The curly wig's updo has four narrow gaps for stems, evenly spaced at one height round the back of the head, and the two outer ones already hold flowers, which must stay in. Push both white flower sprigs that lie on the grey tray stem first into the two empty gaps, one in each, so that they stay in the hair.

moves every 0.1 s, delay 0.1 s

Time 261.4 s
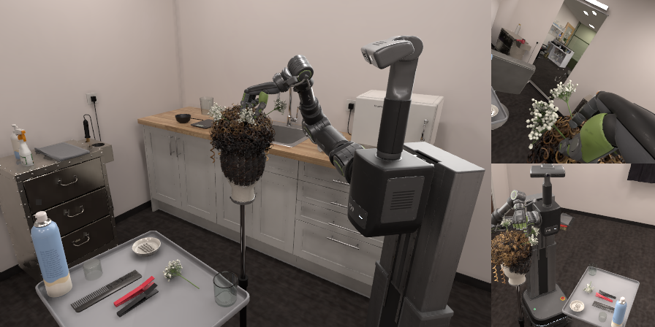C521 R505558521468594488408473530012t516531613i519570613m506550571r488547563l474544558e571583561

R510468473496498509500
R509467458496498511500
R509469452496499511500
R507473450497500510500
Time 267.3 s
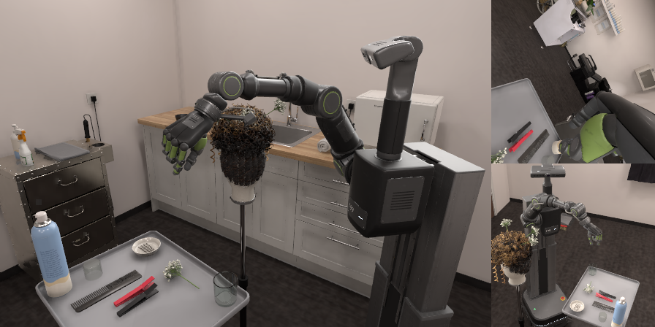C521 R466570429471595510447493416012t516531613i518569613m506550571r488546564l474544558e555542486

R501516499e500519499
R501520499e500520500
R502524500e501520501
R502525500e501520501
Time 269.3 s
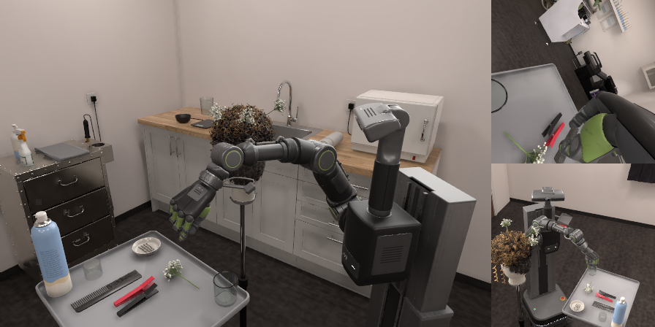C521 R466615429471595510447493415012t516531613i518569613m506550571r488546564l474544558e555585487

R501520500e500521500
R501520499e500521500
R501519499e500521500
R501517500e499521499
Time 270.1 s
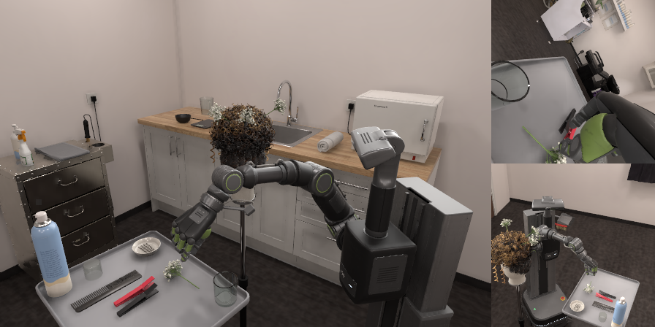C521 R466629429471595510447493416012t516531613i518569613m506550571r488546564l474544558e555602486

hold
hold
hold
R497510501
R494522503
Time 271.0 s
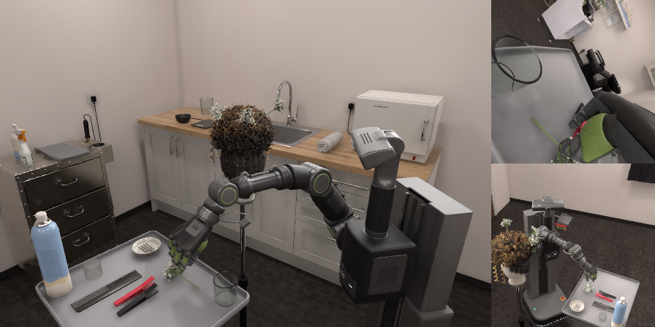C521 R462641431471595510447493416012t516531613i518569613m506550571r488546564l474544558e553603487

R495520502t500504499i500496499m500500499r500500499l500500499
R497513501t500502500i500498500
R499507500t500503499i500497499
Rt501507498i501493499m500500498r500500498l500500499
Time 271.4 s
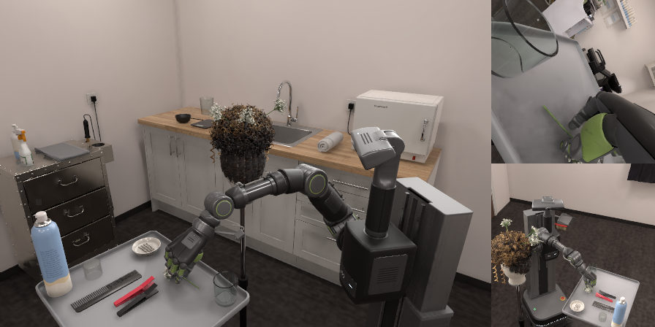C521 R460649432470595510447493416008t516534613i519566613m506550570r488546563l474544558e551605488

Rt502509497i501491498m500500497r500500498l501500498
Rt502510497i501491498r500500498
Rt503511497i502491497m500500497r500500498l501500498
R500504499i501493498r500500498l500500498
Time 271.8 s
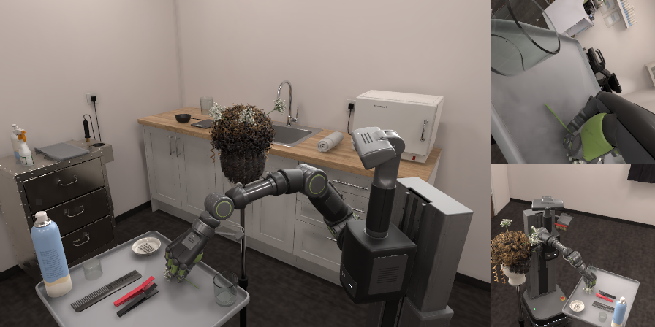C521 R459650432470595511447493416000t515541610i520558611m506550568r488546561l475544556e551605488

R500501499t502509498i501493498m500500497r500500498l500500498
R500495499t502509498i501493498r500500498l500500498
R502484498t503511497i502490496m500500498r500500498l500500498
R506470497t502510498i501492497m500500498r500500498l500500498
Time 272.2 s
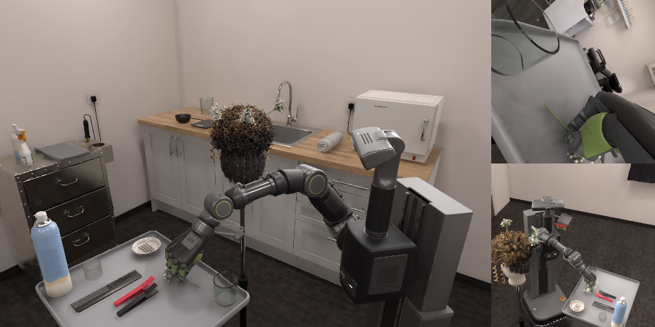C521 R459649432471595511447493416000t515543611i520557611m506550565r488546559l475544554e550605488

R510463496t502506499i500496499m500500498r500500498
R512464496t502505499i500498499l500501499
R509473497r500501499
R505487498
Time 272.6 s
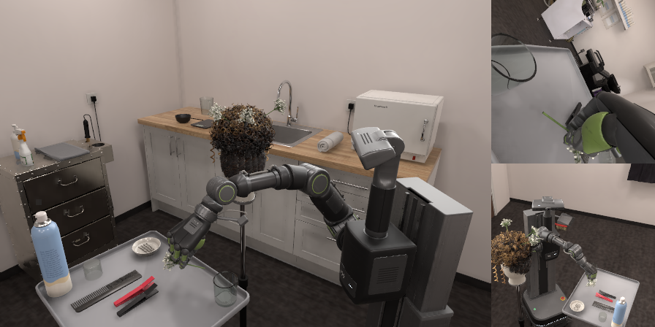C521 R462636431471595510447493416000t515543612i520557611m506550562r488546557l475544552e553604487

Rm500500501l500500501
hold
hold
hold
R500499501498497503500
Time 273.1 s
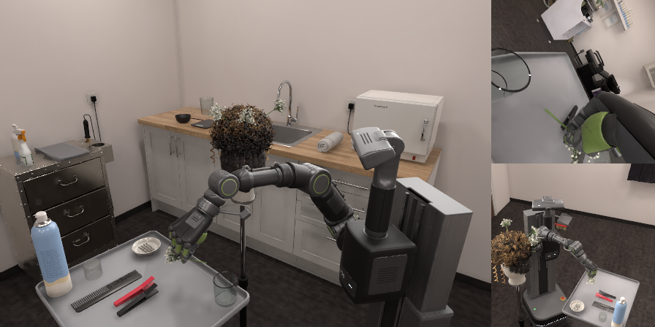C521 R463633430471595510447493416000t516544612i520558611m506550563r488547556l474545552e553603487

R499498502496493505500
R500497503494490508500
R500498503493488511500
R503498503492487512500
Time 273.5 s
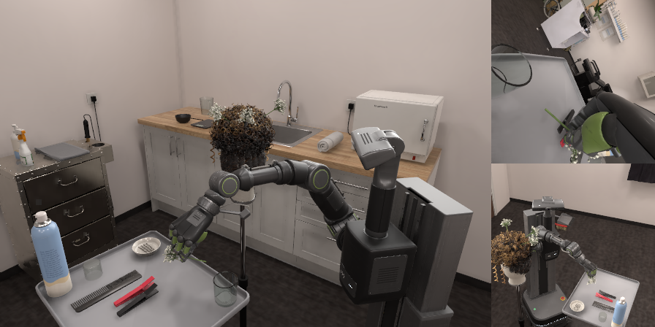C521 R462632431464593503455485412000t516544612i520558611m506550563r488547556l474545552e554602492

R505499503492488513500t501505498
R508499503492489514500t501505499
R510498504493490515500
R512498506493491516500
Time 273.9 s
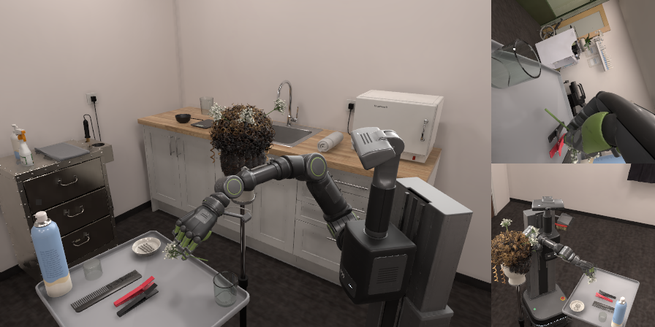C521 R464632432447584484476468408000t515544612i520558611m506550563r488547556l474545552e554601508

R514497508493492516500
R515497511494493517500
R515495514495494518500
R516494517495495518500
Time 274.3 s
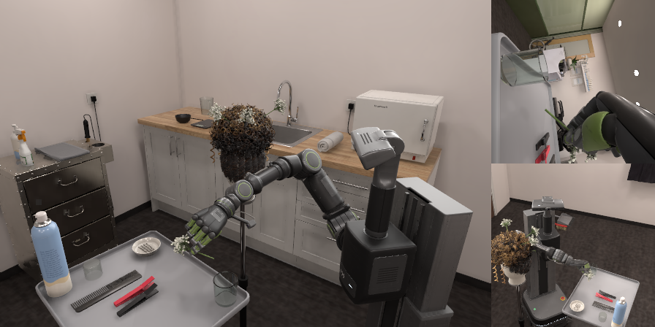C521 R469630435431566469497455411000t515544613i520558611m506550563r488547556l474545552e554607526

R517493520496496518500
R517492523496498518500t501506498i501495499
R517491525497499519500t501508497i501494498m500500499l500501499
R518490526498500519500t501509496i501492497r500501499
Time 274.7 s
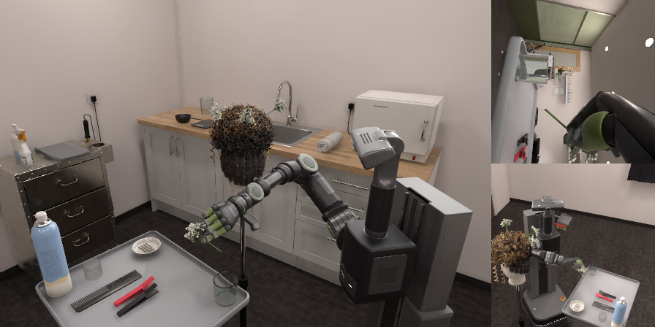C521 R475627444418543462515451414000t515544613i520558611m506550563r488547556l474545552e556619544

R519489527498500519500t502510496i501491497m500500498
R520487527498501519500t503511495i502490497
R520486527499502519500t504512496
R521484526500502519500i502489496
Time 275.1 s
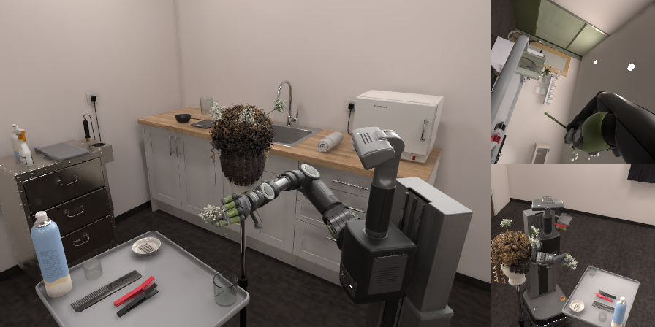C521 R483621456409516461528454416000t515545612i520557611m506550562r488548556l474546551e562635556

R522482525501502519500t504512495
R524480525501503519500t504513495i501491497
R525478524502503519500
R525476523502504518500
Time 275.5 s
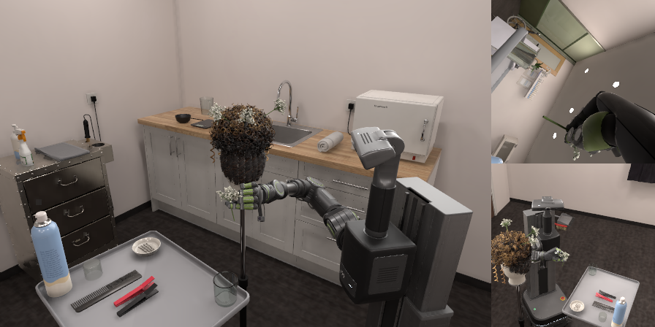C521 R493613468407488465537464415000t515546612i521557611m506550561r488548556l474546551e570652562

R526474523502505518500
R527472524503506518500
R528471524504506518500e514517499
R528470524504508517500e515511500
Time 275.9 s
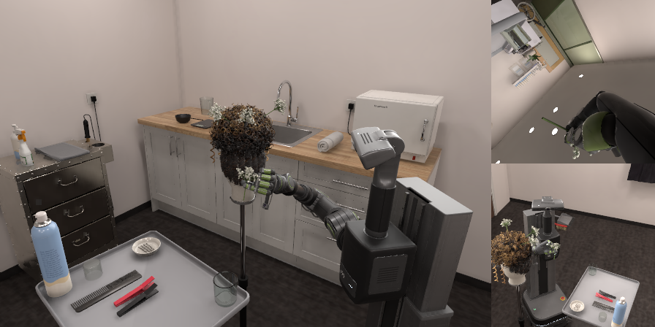C521 R504601479411464471539477411000t515545612i521557611m506550561r488548556l474546551e577664563

R527470524504509516500e513509500
R526469524505510515500e507506499
R524469524505512514500t505513495e506503500
R522469523505514513500
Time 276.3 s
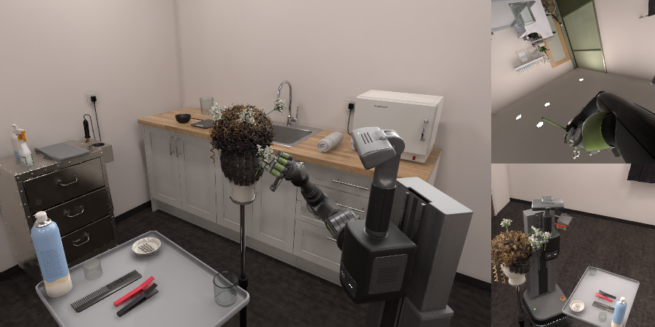C521 R516588490419445479530492405000t515545612i521557611m506550561r488548556l474546551e582668563

R520470522504514512500
R516470521504515511500
R512471520503516510500
R509471519503517510500t504511496i500493498
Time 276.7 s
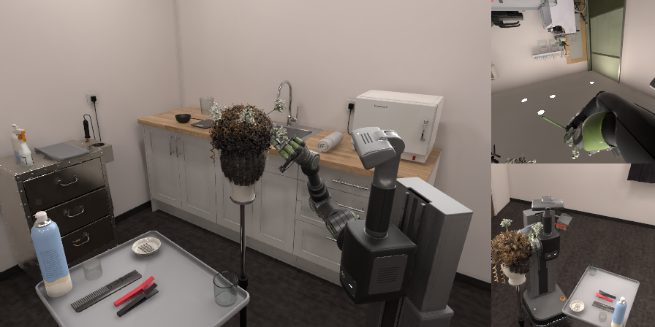C521 R525575501427432491510503401000t515545612i521557611m506550561r488548556l474546551e584666563

R506472518502517510500t503506498i500496499
R502473518501517509500t502504499i499497499m500500501
R499474518501517508500i500497499r500499500
R496476517501518508500t502507498i500495499
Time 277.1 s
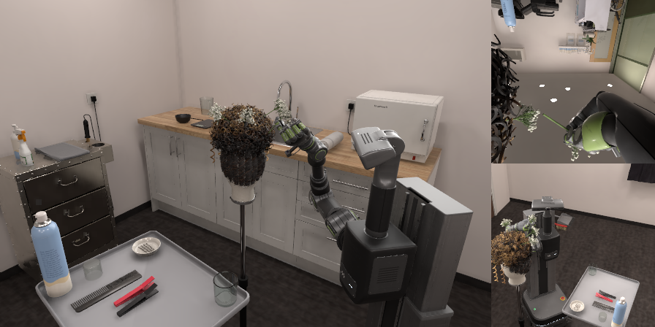C521 R528562510437422506484505401000t515544613i520557611m506550561r488548556l474546551e582660564

R494477515500517508500t503509496i501494498
R495482511500514507500t503511496i501494498
R496488508500510505500t503511495i501492497m500500499r500501500
R498494504t502509497i501493498
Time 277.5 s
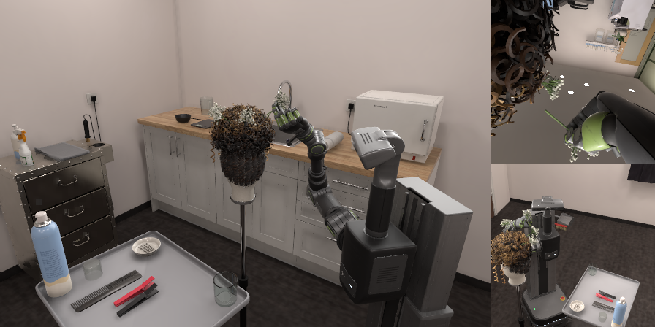C521 R526552517449416519460503408000t516545612i520557611m506550562r488547556l474546551e579654564

R499498500500502500500t502503499i501496499
Rm500500501
Rr500499501
Rl500500501
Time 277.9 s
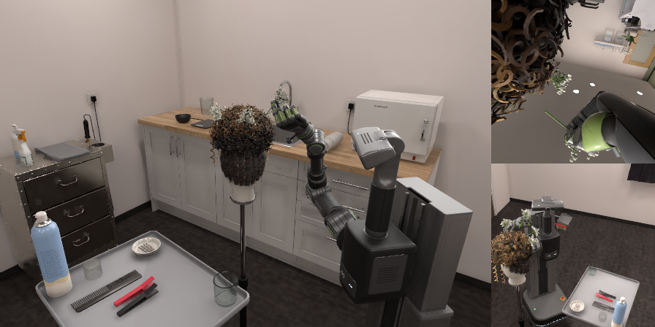C521 R525551519451415522456502410000t516544612i520557611m506550561r488548556l474546551e578653564

R500500499
R498501499
R494502498
R491504499500500499500
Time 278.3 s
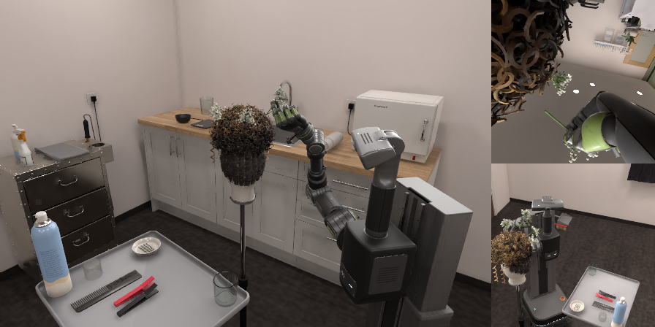C521 R525551519452415522456502410000t516544613i521557611m506550562r488547557l474546552e578653564

R493505501
R495506504
R494509505500501499500
R493510506500501497500
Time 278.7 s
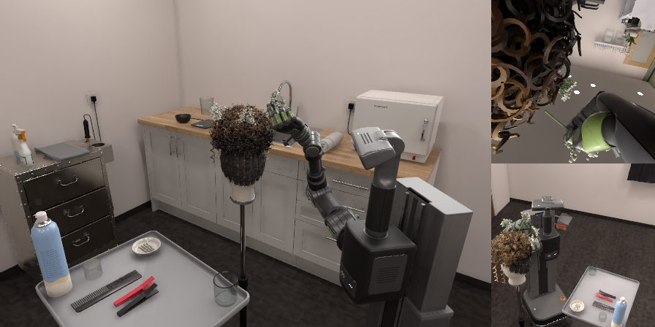C521 R522554520451416522456503410000t516544613i521557611m506550562r488547557l474546552e579655564

R493510506500502495500
R493510506499502493500
R492510506499502493500
R493509505499502494500t501506498m500500501
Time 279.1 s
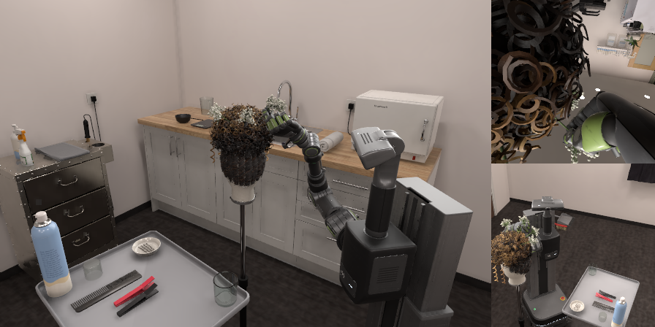C521 R519559523445420524454505412000t516543613i521557611m506550562r488547557l474546552e581657564

R494507504499502496500t501508497i500495498
R496505502t501510496i500494498m500500499r500500499l500500499
hold
Rt502510497i501492498r499501499
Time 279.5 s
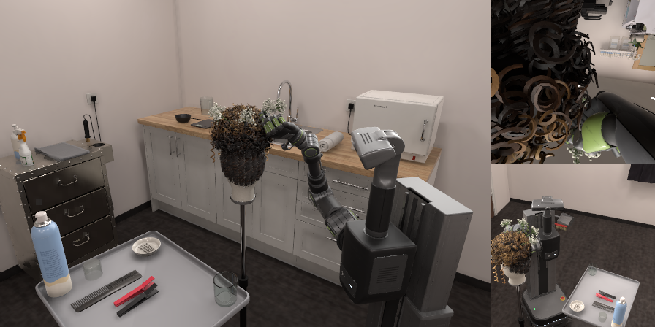C521 R516561526442423526452507413000t515544612i520558611m506550562r488547556l474546552e582658564

Rt503511497i502490497
Rt504512495i502489496
R500500499t502507498i501495499
Rt500500499i500501500r501499500
